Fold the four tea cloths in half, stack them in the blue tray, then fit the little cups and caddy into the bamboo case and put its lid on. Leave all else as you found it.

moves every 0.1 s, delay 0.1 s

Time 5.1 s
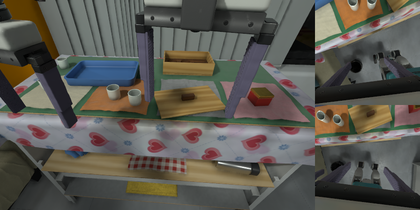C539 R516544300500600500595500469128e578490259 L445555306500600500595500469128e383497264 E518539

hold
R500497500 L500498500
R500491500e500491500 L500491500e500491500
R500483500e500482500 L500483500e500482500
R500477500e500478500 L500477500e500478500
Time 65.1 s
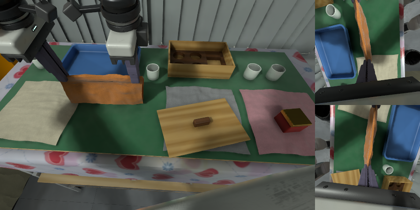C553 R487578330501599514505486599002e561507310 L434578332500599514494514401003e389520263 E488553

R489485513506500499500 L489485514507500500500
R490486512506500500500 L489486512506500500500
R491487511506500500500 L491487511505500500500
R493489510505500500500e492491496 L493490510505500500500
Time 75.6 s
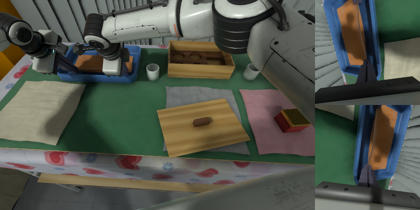C553 R471606369503588548505452588004e536526309 L418606372503588548495548413003e393539268 E488553

hold
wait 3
R500499499 L500499500
R500498499 L500497499
R500495498 L500494497
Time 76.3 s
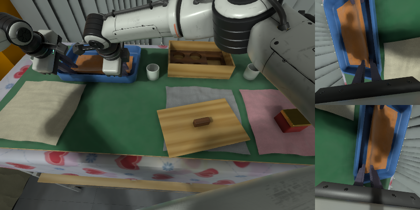C553 R471605369503588548504452588017e536526309 L418606372502588548495548412018e393539268 E488553

R500491495 L500492495
R499487493 L500488493e494490495
R499485491 L499484492
R499481489 L499480489
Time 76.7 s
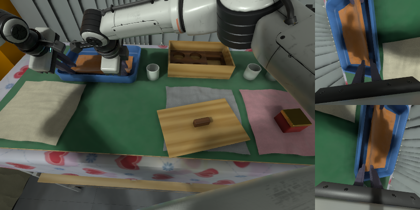C553 R471601366503588548505452587017e538523309 L418601369502587548495548413018e391535266 E488553

R499478487 L499477487
R495478484498500501503 L495478484498500500503
R488481480496500502500 L488482480495500501500
R482488478494500503508 L481489477493500501508
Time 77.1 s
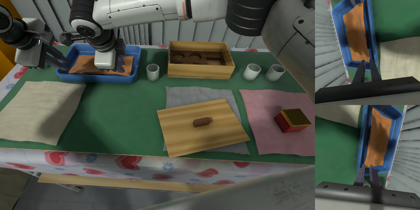C553 R469593361502588547505453588017e539518309 L417593364502588548496548412018e387532262 E488553

R476497477492499504500 L476496477492500500500
R472502477491498504504e485503494 L474502477491501500504
R472503477491499505500 L474502478491500500500
R472501477491499505505 L473501478491500500505
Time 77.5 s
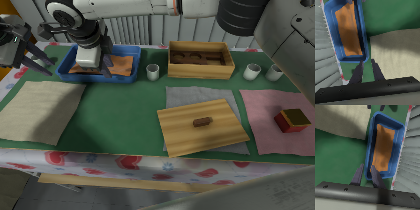C553 R458590350495593536506465593029e533518306 L405590352502593535495535407030e383530256 E488553

R473502477491499505500 L474501477490500501500e496495493
R473502477491499505504 L473502477490500501504e497494495
R473502477492499505500 L473502477491500501500
R473501478492499505505 L473502477491500501505
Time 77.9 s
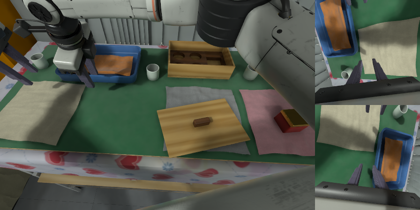C553 R448591341489597524507477597038e527521304 L395591344501597524494524403039e381528254 E488553

R473501478492499505500 L473502477491500501500
R481501485494499503500 L480501483493500500500
R493501494 L491500492496500500500
R499500499
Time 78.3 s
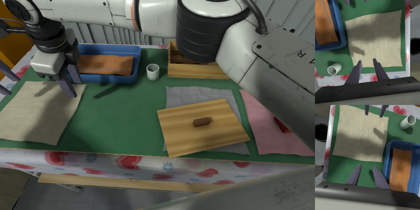C553 R437591332483598512507489599043e520525301 L384592334501599511494511401044e380528252 E488553

hold
hold
R499501499500500501500 L498502499
R497503497499500502503 L496503498499500500503
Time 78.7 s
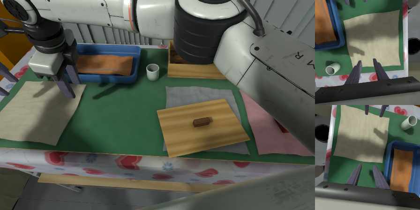C553 R437591332483598512506489599043e520525301 L384591334500599510494510401044e380528252 E488553

R494505494498500504500 L493506495498500500500
R490507492497500505504 L490508493497500500504
R488509490496500506500 L487510491496500501500
R486510487496500507500 L486511490496501501506
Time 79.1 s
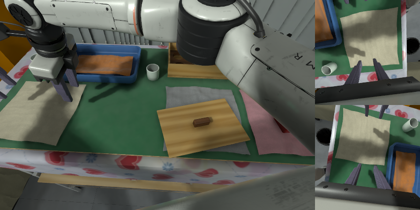C553 R434593329477597510507492599047e521527302 L381594332500600508494508400044e380529252 E488553

R487511488496500508500e507509505 L486513491496501500500
R488513490496500508500e507510505 L487514492496500500500
R492515493497500505500e503511503 L491515494
R496516496499500502503e499510500 L495517496499500501500
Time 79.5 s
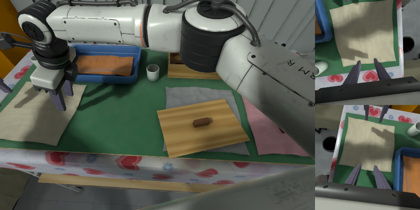C553 R428599324467594504508499600047e524532303 L375600328500600501493501400050e380531252 E488553

R498515497e498506500 L498515498
R499512499e498505499 L500512500e500504501
R500510500 L500511500e500501501
R501508501 L500508500
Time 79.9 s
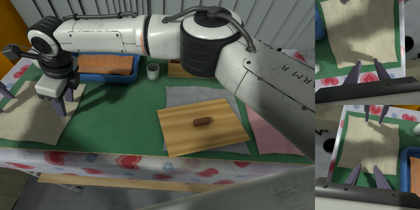C553 R427605323465594503508500600049e523534303 L374606327499600500493500400050e380533252 E488553

R501506500 L500506500
R500503500
L500501500
hold
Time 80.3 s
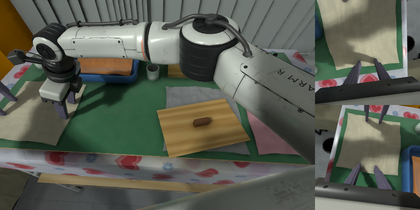C553 R427607323465594503508500600050e523536303 L374609327499600500493500400050e380534252 E488553

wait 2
L500501500
R499501501
R499503501 L500502500
R499503500 L500503500
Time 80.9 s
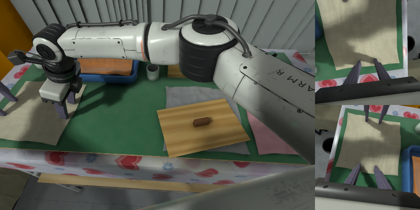C553 R427608323465594503508499600050e523536303 L374609327499600500493500400050e380534252 E488553

R499503500 L500503500
R499503500500500500497 L500504500
hold
hold
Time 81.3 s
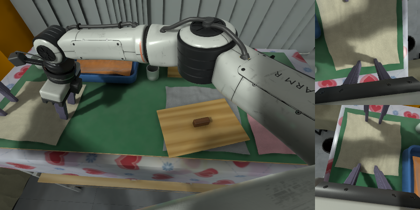C553 R426608323465594503508500600050e522537303 L373610327499600501493500400050e380534252 E488553

R499503500500500500496
hold
R499503501500500500497 L500504500500500499493
hold
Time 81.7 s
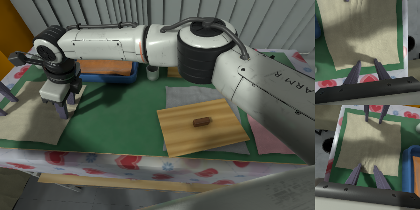C553 R426608323465594503508500600044e522537303 L373609327499600501493500400050e380534253 E488553

hold
R499504500
hold
hold
R499503501500500499493 L500504501500500500494
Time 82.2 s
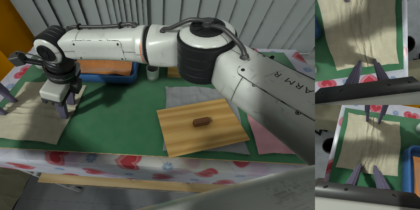C553 R426608323465594503508500600044e522537303 L373610327499600500493500400043e380535253 E488553

hold
hold
R499504501
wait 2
R500503500500500500493 L500504500500500500494
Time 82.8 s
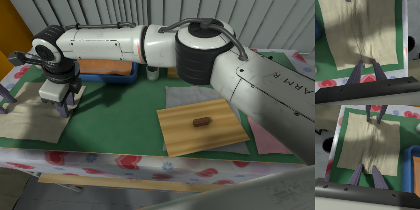C553 R426608323465594503508500600037e522537303 L373610327499600500493500400038e380535253 E488553

hold
R500504501 L500505500500500499494
hold
L499504501
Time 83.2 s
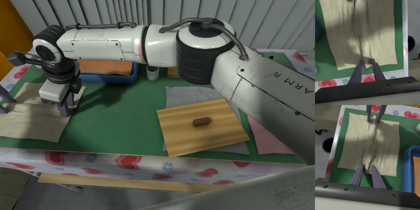C553 R426608323465594503508500600030e522537303 L373610327500600501494501400032e380535253 E488553

hold
R500504501500500500494 L500504500500500500493
L500505500
hold
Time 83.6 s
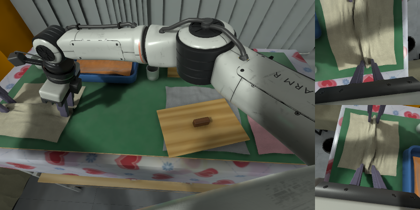C553 R426608323465594503508500600030e522537303 L373610327500600501494501400025e380535253 E488553

hold
L499504500
hold
R500503501500500499494 L500505500499500500494
hold
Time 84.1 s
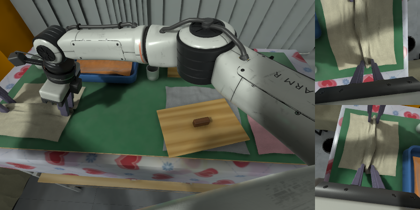C553 R426608323465594503508500600025e522537303 L373610327500600501494501400025e380535253 E488553

R500504500
L499504500
R500504500500500500493 L499504500500501500493
hold
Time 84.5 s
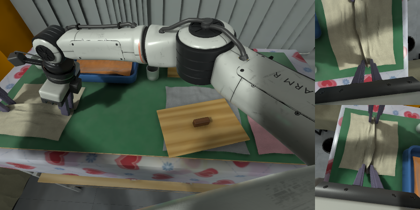C553 R426608323465594503508500600019e522537303 L373610327500600500494500400019e380535253 E488553

R500504501
L500505500
R500504501500500499496 L500505500500500500496
hold
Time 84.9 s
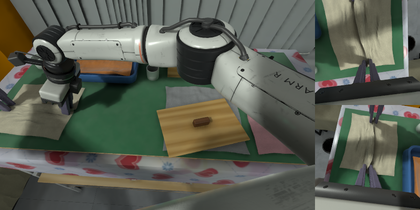C553 R426608323465594503508500600008e522537303 L373610327499600501493501400009e380535253 E488553

L499505499
hold
R500504501500500500495 L499505499499500500495
hold
hold
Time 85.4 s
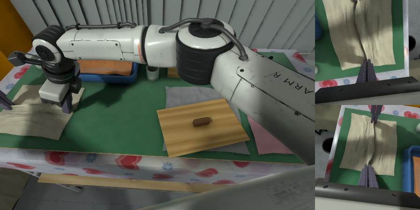C553 R426608323465594503508500600002e522537303 L373610328499600501493501400003e380535253 E488553

hold
hold
R500504500500500499490
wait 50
L499503498
R500502501 L500502498
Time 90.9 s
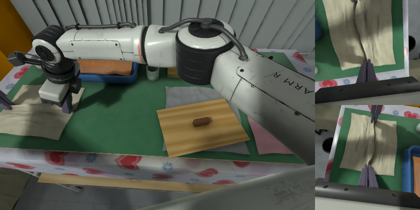C553 R426608323465594503508500600002e522537302 L373609328499600501493501400003e380535253 E488553

R501499501500499500500 L500499499
R501495501 L500495499
R502490501 L501490500500499499500
R502487500 L502487500
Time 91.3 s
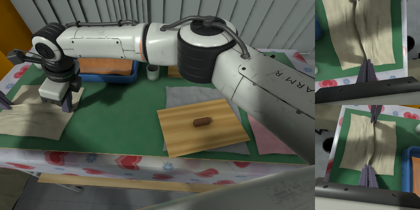C553 R427607323465594503507500600002e523537303 L374608327499600500493500400003e380534252 E488553

R503484501 L503484500
R503482502501499500500 L503482500501500500500
R503480502 L503480500
R504480501 L503479500
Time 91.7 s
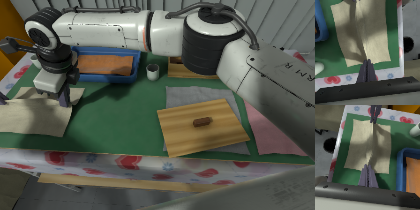C553 R428599324465594503506499600002e524533304 L375601327500600501494501400003e379532251 E488553

R505480502500499499500 L505480501500499500500
R507480504501499499500 L507480503
R508481505e508486503 L508481504501500499500
R509482506502500500500 L509481505503500499500
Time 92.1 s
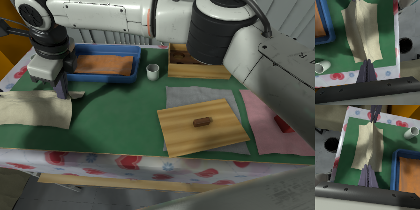C553 R431590325466594504505497600002e526528305 L378591328500600502495502400003e380529252 E488553

R510483507504499499500 L510482506504500500500
R511483508505500499500 L511484508505500500500
R512484509505500500500 L512485509505500499500
R514485510505500500500 L513485509505500499500e500492498
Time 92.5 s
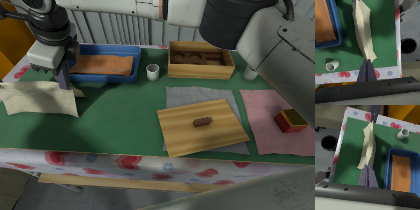C553 R435583329466594510505491600002e531523306 L382584331501600508495508400003e379526251 E488553

R514486510505500500500 L514486510505500500500
R514487510505500499500 L514486511505500500500
R514487511505500499500 L514487511505500499500
R514487511505500499500 L514486511505500499500
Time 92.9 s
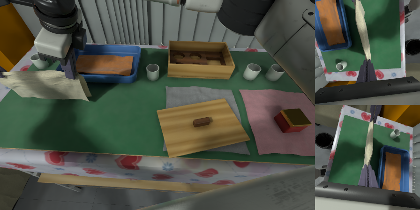C553 R441576333467593517505484599002e537518308 L388577335501599516495516401003e380523251 E488553

R514486510505500500500e515488502 L514486511505500500500
R514486510505500500500e515488501 L514487510505500500500
R514488510505500499500e513489500 L514488509505500500500
R512489509504500499500e510494501 L512489509505500500500
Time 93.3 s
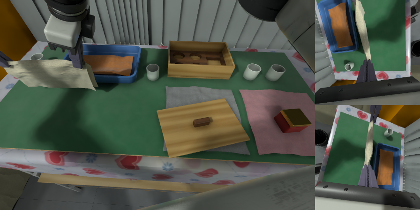C553 R447570338467591524505476597002e543513309 L394571340502597523495523403003e381521252 E488553

R510490508503500500500e510495501 L509490508504500499500
R507493505503500500500 L507493506503500499500
R505495504 L505495504
R503497502 L503497502501500500500
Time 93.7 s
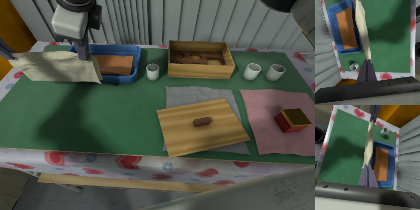C553 R451566341467590529505471596002e547511309 L398567343502596528495528404003e381520252 E488553

hold
R500500500501500500500
hold
hold
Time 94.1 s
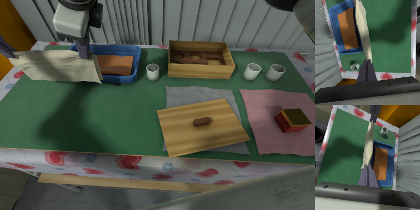C553 R452566341467590529505471595002e548510309 L399567343502596529495529404003e382520253 E488553

hold
hold
hold
hold
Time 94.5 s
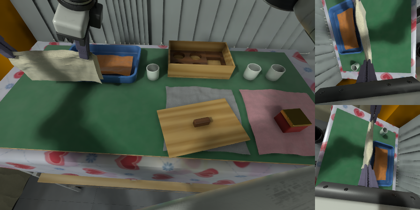C553 R452566341467590529505471595002e548510309 L399567343502596529495529404003e381520253 E488553

hold
hold
hold
R501500502 L501500502
R502500505501500500500 L502500505501500500500
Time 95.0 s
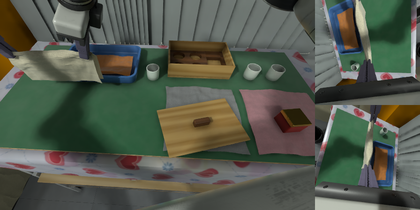C553 R452566341467590529505471595002e548510309 L399567343502596529495529404003e381520253 E488553

R503500509502500500500 L503500509502500500500
R505501513503500500500 L504500513503500500500
R506501518504500500500 L506501518505500500500
R508501521505500500500 L508501522506500500500
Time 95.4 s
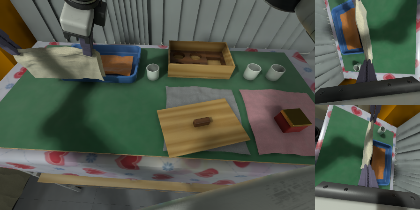C553 R454566346467589532505467594002e549511310 L401567348503595532495532405003e383520255 E488553

R509501524506500500500 L509501525506500500500
R509501527506500499500 L510501527506500500500
R510501528507500499500 L510501528507500500500e510498513
R509501527507500500500 L510501528507500500500e510499512
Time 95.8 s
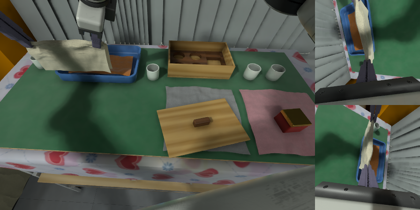C553 R458567358468586541504458591002e552512311 L405568361503591541495541409003e388521261 E488553

R510500527507500500500 L510500527507500500500
R510501528507500500500e505500501 L510501527507500500500
R510501528506501500500 L509501528507500500500
R509500527506500500500 L509501527507500500500
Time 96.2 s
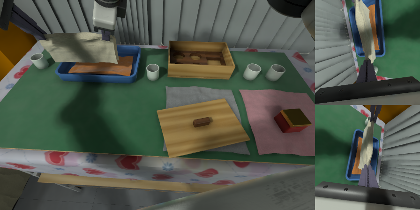C553 R462567369468582548504451587002e554513311 L409568371503587549495549413003e391522265 E488553

R509500527507500500500 L510500527507499500500
R510501527507500500500 L510500528507499500500
R510501527506500500500 L510501527507500500500
R510501527507500499500 L509501527507500500500
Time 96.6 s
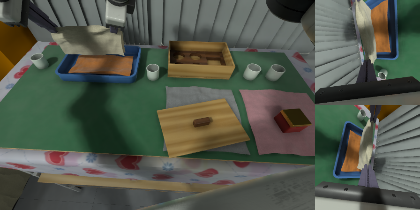C553 R466568381468577555504443582002e556515312 L413569383503582557496557418003e397524271 E488553

R510500527507501499500 L510500527506500499500
R509501527506500500500 L510501527506500500500
R508506525506500500500 L509505526507500500500
R508511522506500500500e501506501 L508511523507500500500
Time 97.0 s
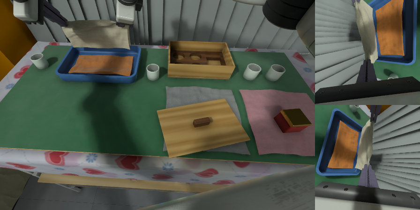C553 R470568393469572562504435576002e556518313 L418569395503576564496565424003e406527277 E488553

R504516514504500500500 L504517514
R502519506 L502519506
R501518501 L501518502
R500515500 L501515501e499504500
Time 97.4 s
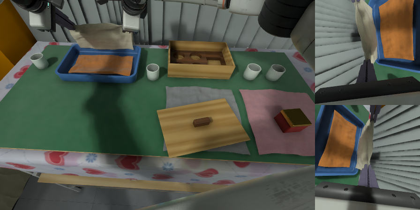C553 R472576398469569566504432573002e556523313 L420577401503573568496568427003e411532280 E488553

R500510500 L500510500
R500506499 L499505499
R500504498 L500504497
R500502496 L500502496
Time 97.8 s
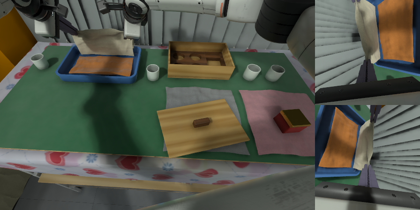C553 R472580398469569566504432573002e556524314 L420581400503573568496568427003e410533280 E488553

R500502492499500500500 L499502492499500500500
R499503488498500500500 L499503488498500500500
R499504486498500500500 L499504486498500500500
R499504486498500500500 L499505486498500500500
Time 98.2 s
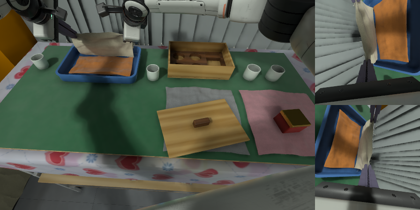C553 R472581394469570564504433574002e557524314 L419583396503574567496567426003e406534278 E488553

R500505486497500500500 L499505486497500500500
R499505486497500500500 L499505486497500500500
R499505486497500500500 L499505486497500500500
R499506487497500500500 L499506486497500500500
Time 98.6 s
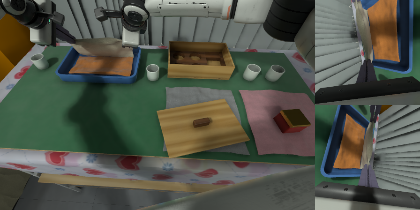C553 R472584388469573561504436577002e559524314 L419585390503577564496564423003e401534274 E488553

R499507487497500500500 L500508487497500500500
R499508487497500500500 L499509487496500500500
R499509487497500500500 L500509487496500500500
R500509488497500500500 L499509488497500500500
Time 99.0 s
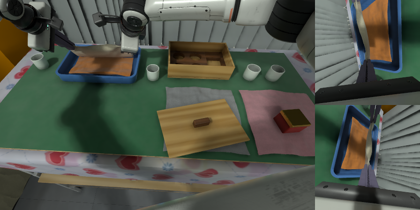C553 R471587381469576558504440580002e561525314 L419588384503580559496559420003e397534271 E488553

R500509489497500501500e502500500 L499510489497501500500e495498496
R499510489496500501500 L500510489497500500500
R499511489496500500500 L500509489497500500500
R500511490497500500500 L499511490496500500500
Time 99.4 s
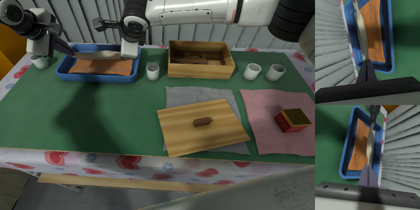C553 R471590377468578554505444583002e562524314 L419591379503583556496556418003e395533270 E488553

R499512490497500500500 L499513491496500500500
R500513491497500500500 L500512491497500500500
R500513492497500500500 L500512492497500500500
R500513493497500500500 L499513492497500501500
